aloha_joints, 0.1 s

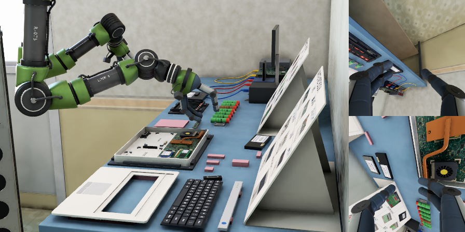R joints -2 -15 123 -36 -45 -126, 526 -263 95, 56 -4 -83, -67 56 -48, 47, tips 0 -33 145, 12 31 147, -12 31 147. L joints 1 -15 137 -47 -101 -75, 420 330 137, 52 16 -84, -37 93 -5, 59, tips 0 39 146, 12 -37 147, -12 -37 147. Torso joints 629. Base. Camera 16 -1761 503, 25 93 -26, 96 -27 -3
[0.026, -0.267, 2.391, -0.824, -1.769, -1.317, 0.47, 0.000, 0.039, 0.146, 0.012, -0.037, 0.147, -0.012, -0.037, 0.147, -0.027, -0.270, 2.145, -0.637, -0.780, -2.195, 0.37, 0.000, -0.033, 0.145, 0.012, 0.031, 0.147, -0.012, 0.031, 0.147, 0.629, 0.000, 0.000, 0.000]

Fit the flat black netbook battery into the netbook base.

[0.025, -0.267, 2.390, -0.824, -1.769, -1.316, 0.47, 0.000, 0.040, 0.145, 0.012, -0.037, 0.147, -0.012, -0.037, 0.147, 0.062, -0.006, 1.943, -0.487, -0.943, -2.394, 0.38, 0.000, -0.033, 0.145, 0.012, 0.032, 0.147, -0.012, 0.032, 0.147, 0.630, 0.000, 0.000, 0.000]
